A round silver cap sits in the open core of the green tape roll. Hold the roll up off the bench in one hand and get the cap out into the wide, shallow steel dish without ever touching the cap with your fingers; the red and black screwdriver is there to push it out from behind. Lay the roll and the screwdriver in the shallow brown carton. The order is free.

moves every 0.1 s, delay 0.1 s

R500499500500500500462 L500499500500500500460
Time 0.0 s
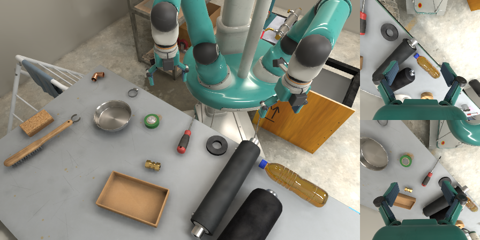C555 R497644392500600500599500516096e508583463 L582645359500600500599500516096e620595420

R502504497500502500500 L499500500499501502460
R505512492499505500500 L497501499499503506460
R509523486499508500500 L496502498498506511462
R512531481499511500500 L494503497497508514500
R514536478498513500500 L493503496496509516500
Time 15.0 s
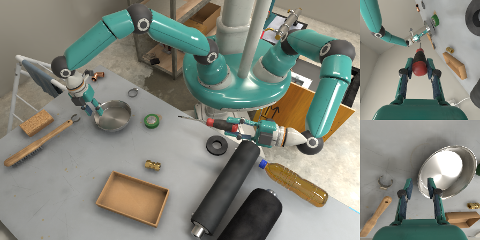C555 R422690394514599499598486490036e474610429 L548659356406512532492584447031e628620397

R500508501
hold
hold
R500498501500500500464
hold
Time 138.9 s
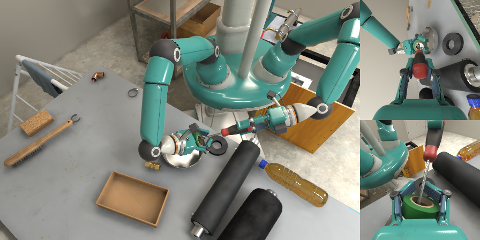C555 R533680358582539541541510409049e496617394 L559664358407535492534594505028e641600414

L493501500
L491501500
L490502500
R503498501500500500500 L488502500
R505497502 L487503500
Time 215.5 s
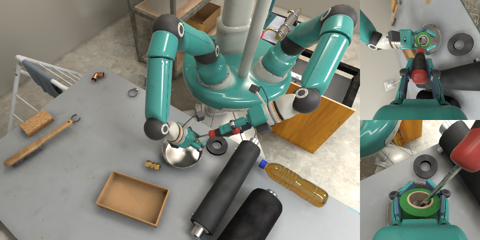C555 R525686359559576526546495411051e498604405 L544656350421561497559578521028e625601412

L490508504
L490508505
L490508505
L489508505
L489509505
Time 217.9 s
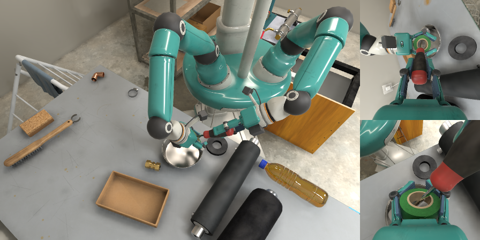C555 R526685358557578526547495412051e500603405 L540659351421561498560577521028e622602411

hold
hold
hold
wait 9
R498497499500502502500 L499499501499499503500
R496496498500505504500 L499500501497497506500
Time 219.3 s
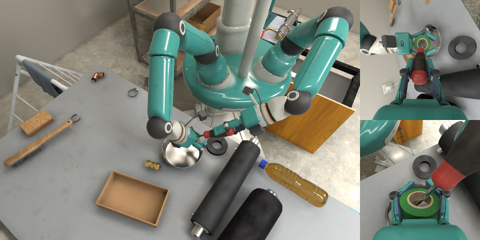C555 R526685358557578526547495412051e499603405 L540659351421561498559578521028e623602411

R495494497499506505500 L499501502496496507500
R494493496499507506500 L498501502497496508500
R492493495499508507500 L497502502497495510500
R491492494499509507500 L496503502497494511500
R492491494499510507500 L496504502497494512500
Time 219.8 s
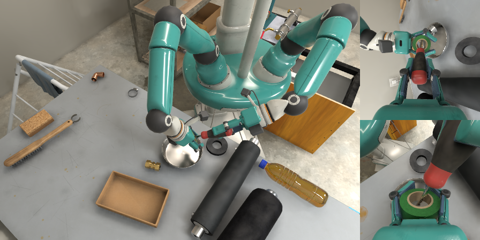C555 R523682356552584518535498406051e500600408 L539661352413548488545587521028e625601412

R492491494498510508500 L495504502497494512500
R491492494499509508500 L494504502498494512500
R491492495499509507509 L494503502499494512500
R491492495499509507500 L493503501499494511500
R493493496499508506500 L493503501500495510500
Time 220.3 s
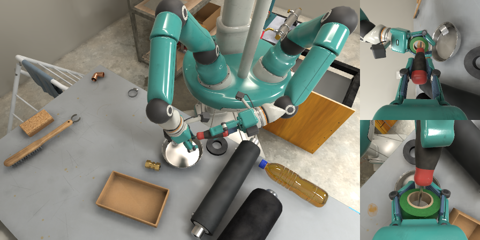C555 R518679352542590508518500402051e501597413 L536664353407528477523595522028e626602411

R494493496499506505500 L494502502500496509500
R495494497499505504500 L495502502500496507500
R497496498 L497500501500498504500
R499497500500501501500
R499496501500500501490
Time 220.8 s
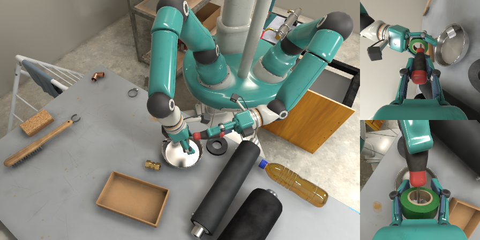C555 R516676351536593503509500400058e502595415 L534665353406517471510597523028e623605409

R498493501
R497490500500500500500
R496489500
R495488500
R495486500
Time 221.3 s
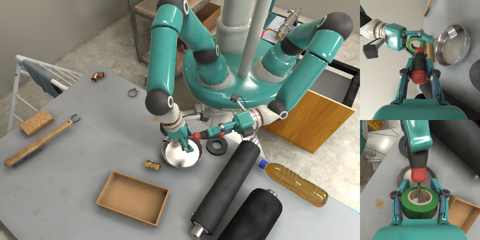C555 R514673351536593504509500400056e502595416 L533664353406515471509597522028e623605408

R494484500
R494483499 L502505502501500497500
R494483499
R494483499
R494483499
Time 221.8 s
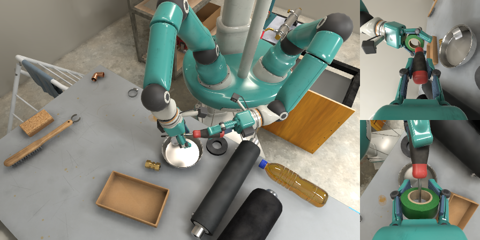C555 R512668351535593504509501400054e502594417 L533662352405510470504598521030e623606408

R495484499
hold
hold
R498492500
hold
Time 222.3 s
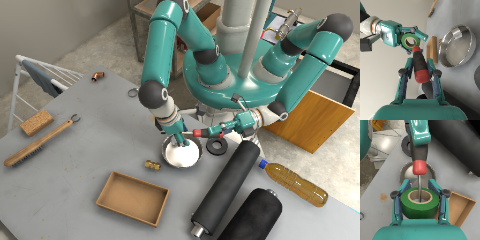C555 R511666350535593504509501400054e502594417 L534663353405510470504598521032e623606408

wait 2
R500497500
R502501500
R504506500 L500507502
R506509501
R507512501
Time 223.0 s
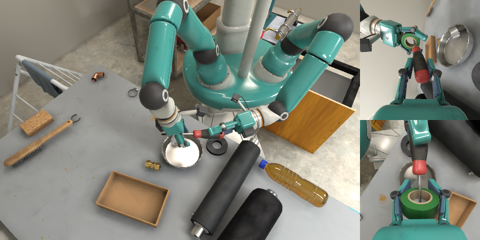C555 R512668350536593503509500400054e502594417 L534664353405513470507597522032e623606408

R507514501
R506516502
R506515501
R505512501
R504509501
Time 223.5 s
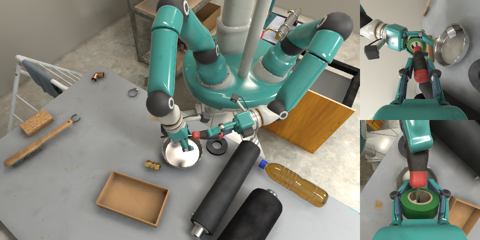C555 R515676351536593503509500400054e502595415 L534665353406517471510597523031e623605408

hold
hold
R500499501
hold
hold
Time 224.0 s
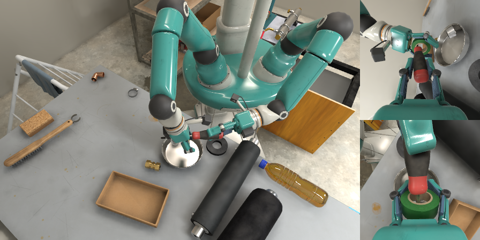C555 R516678351536593503509500400054e502595415 L534665353406517471510597523030e623605408

hold
L505499501500500501500
L510500502500500502500
L515500502499500503500
L516500502499500503500
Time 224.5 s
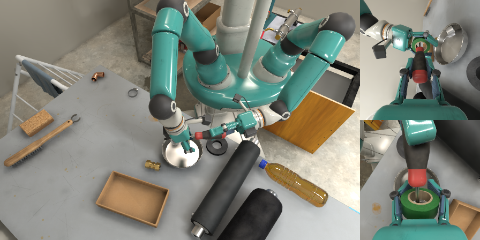C555 R516678351536593503509500400054e502595415 L536666353406515471508597523029e624605408

L513500501500500503500
R500498500500500500519 L509499501500500502500
L505499501
hold
R500499501 L500498501500500501500
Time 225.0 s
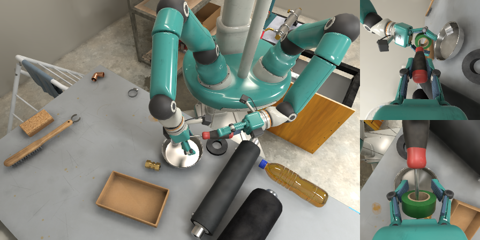C555 R516678351536593503509500400070e502595415 L542666354405512470505597522029e628606407

hold
hold
R500498501500500499500
R500496501500500496500
R500493500500500492500
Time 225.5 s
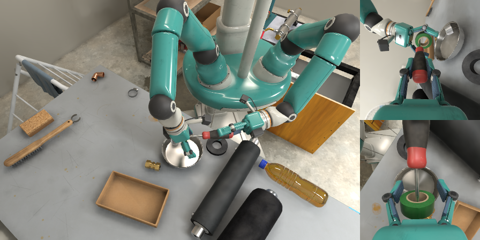C555 R516678351537593504509500400079e502595415 L542666354405511470505597523029e628606407

R499491501501500488500
R498490501502500485500
R497489501502500483500
R496489501501501483500
R495490501501501483500
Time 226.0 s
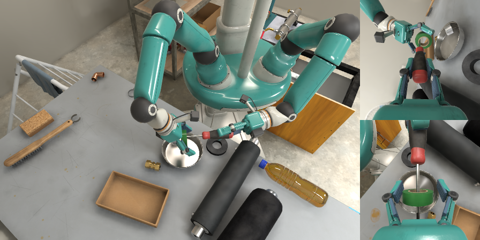C555 R515674351558581505509500400079e498599413 L542666354405511470505597523029e628606407

R495490500501500483500
R494492500502500483500
R493493500502500483500
R493494501501500485500
R494495501501500487500
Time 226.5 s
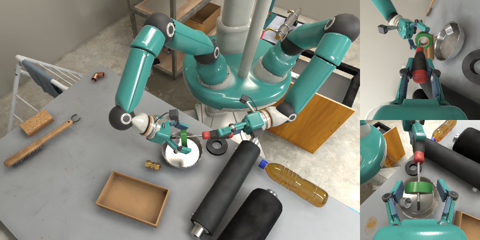C555 R512670351580559507508500400079e491606409 L542666354405511470505597523029e628606407

R495497500501500490500
R496498500501500492500
hold
hold
hold
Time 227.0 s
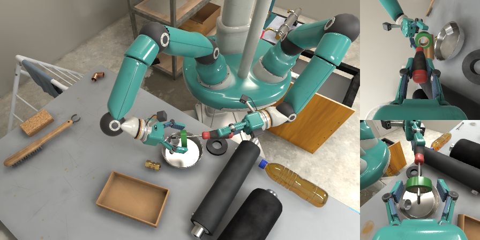C555 R510669351588547507508500400079e488611406 L542666354405511470505597523029e628606407

hold
R498501501500501499500
R497502502500502498500
R496503502500502498500
R497502502
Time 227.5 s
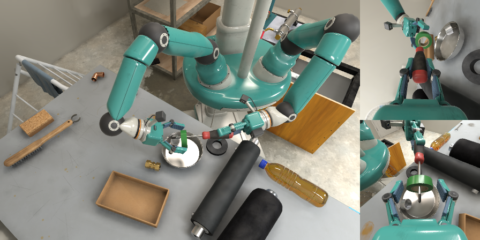C555 R509670351589546506506500400079e487612406 L542666354405511470505597523029e628606407

R498501501500501499500
hold
hold
R500499501500500500460
R500499501500500500460
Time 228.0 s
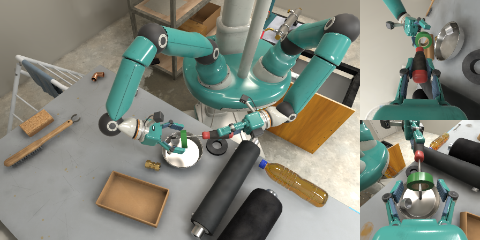C555 R509671351589545505505500400079e486613406 L542666354405511470505597523029e628606407

R500498501500500500460
R500498500500500500460
R500498500500500500460
R500499501500500500490
R500499501500500500490
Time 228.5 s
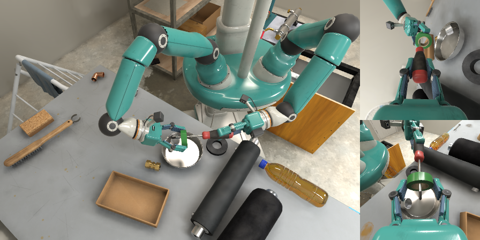C555 R509671351589545505505500400061e486613406 L542666354405511471505597523029e628606407

R498498501500500501490 L502499501
R496498500 L505499501
R493497500 L510499501
R490496500 L514498501
R487496500 L518498502
R486496500 L519498502
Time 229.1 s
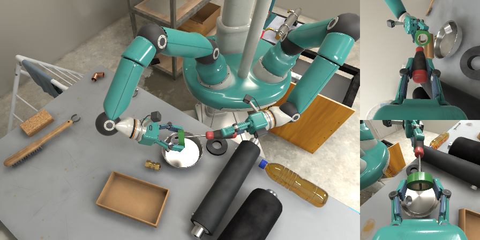C555 R506670351589546505505500400061e485613406 L546666354405511470504597523029e631605408

R482495499499499500500 L519497503499501500500
R477494497499499502500 L516495504499503499500
R478495492497498508500 L502489506498507497500
R483497489495496513500 L488483509497511495500
R485498486494495516500 L479480511497513493500
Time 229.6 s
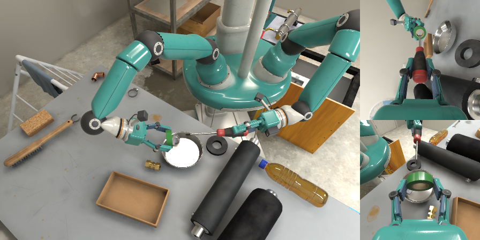C555 R495668349586550505507499400061e483618404 L553664356404513475508598521029e637603410

R485498486494496517500 L478480511496513493500
R485499486494496517500 L479481511496513494500
R485499486494495517500 L481482510497511495500
R485500486494495517500 L485486507498509496500
R485502486493495517500 L490490505498506497500
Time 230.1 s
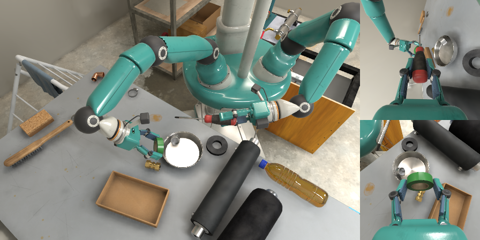C555 R487668342567574506517492402061e486620400 L542655361403524496523597511029e632600413

R485503486493495517500 L496495503499503499500
R485503485494496517500 L499497502
R485503485494496517500
R484504486494495517500
R484504486493495517500
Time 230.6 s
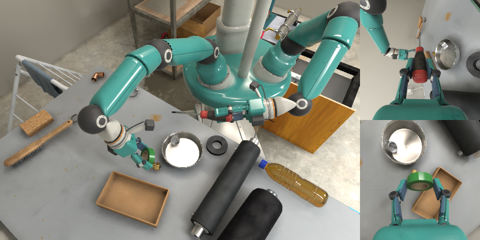C555 R479670334541591501529488405061e490620396 L540653362403526501526596508029e630600413

R484504486493495517500
R485505485494495517500
R484506485494496518500
R484507485494496518500
R484507486493495517500
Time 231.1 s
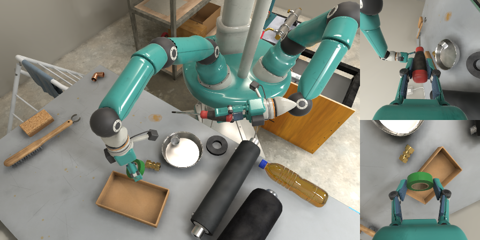C555 R471674326511599493541489410061e494617396 L540653362403526501526596508029e630600413

R485508486493495517500
R484509486494496517500
R484510486494496517500
R485510485494495517500
R486510486494495516500
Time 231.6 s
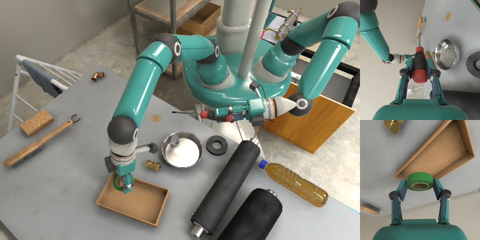C555 R462679318481596482552494415061e496614396 L540653362403526501526596508029e630600413

R487510488494496515500
R489508491495497512500
R493505493496498508500
R496502497498499504500
hold
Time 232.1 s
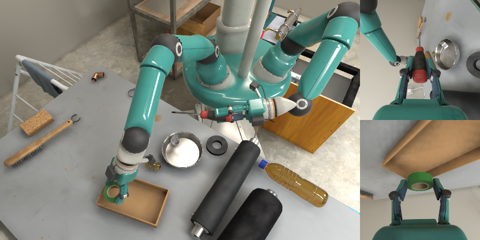C555 R456684312461587471558499419061e497614396 L540652362403526501526596508029e630600413

R500498501
hold
hold
hold
R500506501
R500515501
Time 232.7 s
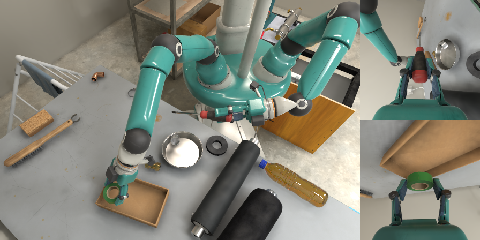C555 R456684311460587471558500419061e497614395 L540652362403526501526596508029e630600413

R500520501500500499500
R500519500
R501517500499500499500
R501515501499500499510
R500508501499500499509
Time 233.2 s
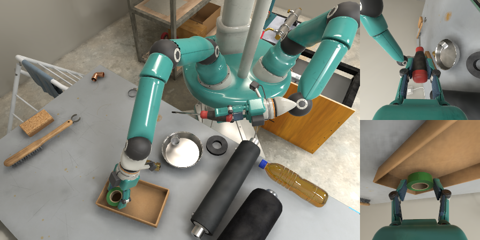C555 R456695311461587470558499419061e496618394 L540653362403526501526596508029e630600413

hold
R500498501500500500500
hold
hold
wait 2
R500488500
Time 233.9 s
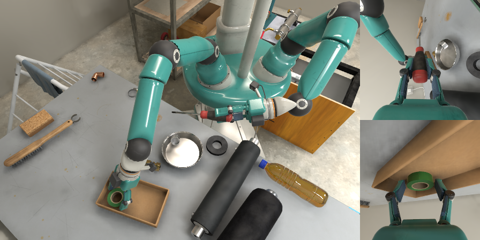C555 R456696311461587470558498419070e495618393 L540653362403526501526596508029e630600413

R501476500500500500466
R505468503501501499500 L500498501
R513469506502503497500
R526477512504506494500
R538487518507509492500
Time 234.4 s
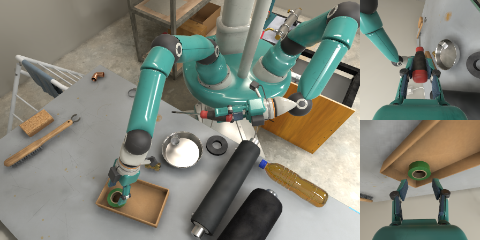C555 R458685312462588472557498418053e497614396 L540652362403526501526596508029e630600413

R545494521509511491500
R548497522509512490500
R549498523509513489500
R549498523509513489500
R549498523509512489500
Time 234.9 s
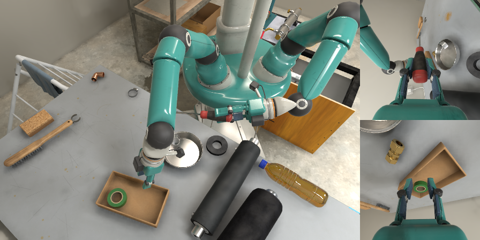C555 R481682323474596491540502408036e504608397 L540652362403526501526596508029e630600413

R549498523509512489500
R547497522509511490500
R543497520508511491500
R534498516506509492500
R523499511505506494500
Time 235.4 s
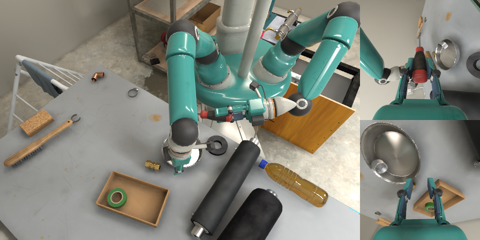C555 R506681334492599509521511403036e510604398 L540652362403526501526596508029e630600413

R512499506
R504500502501501499500
hold
hold
R500498501
hold
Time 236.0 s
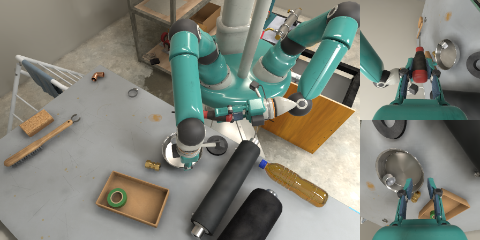C555 R513681336498599514516514402036e511604398 L540652362403526501526596508029e630600413

hold
hold
R500507500
R500516501
R499521501
R499520501
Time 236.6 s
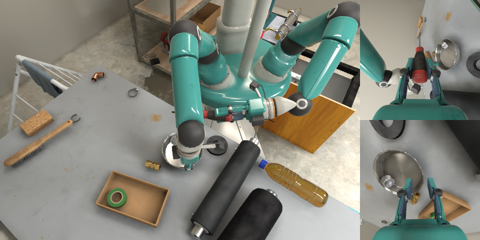C555 R513684337498599514516514402036e511605397 L540652362403526501526596508029e630600413

R499518501
R500514501
R500508500
hold
hold
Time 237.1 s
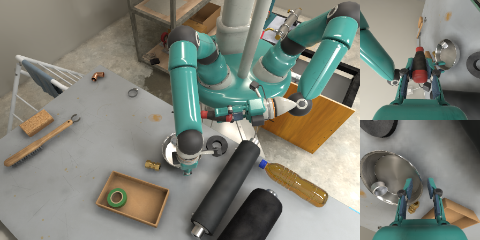C555 R513693337498599514516514402036e510607395 L540652362403526501526596508029e630600413

R500498501500500500464
hold
hold
hold
hold
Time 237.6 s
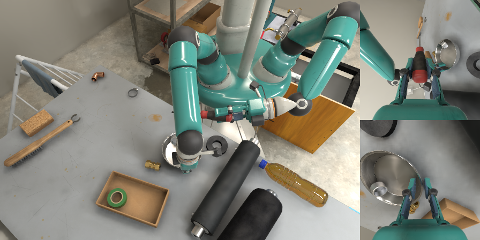C555 R512693337498599514516514402013e510607395 L540652362403526501526596508029e630600413

hold
hold
hold
R500490500498500499500
R499480501496500499500
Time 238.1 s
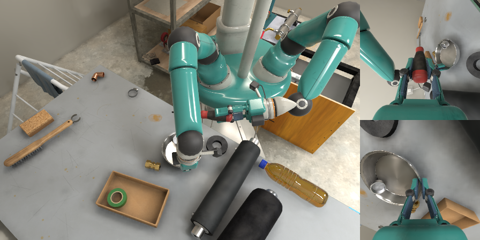C555 R513693337497599515516516403008e510608394 L540652362403526501526596508029e630600413

R494473502495500499500
R488474505495500499500
R480479511498500500500
R473487515
R469493517
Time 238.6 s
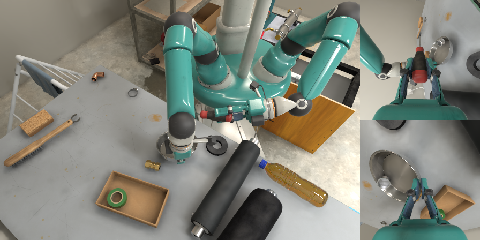C555 R506682340499600509516509402005e508601402 L540652362403526501526596508029e630600413

R468496518
R465498521
R461498523
R458497523
R458497523
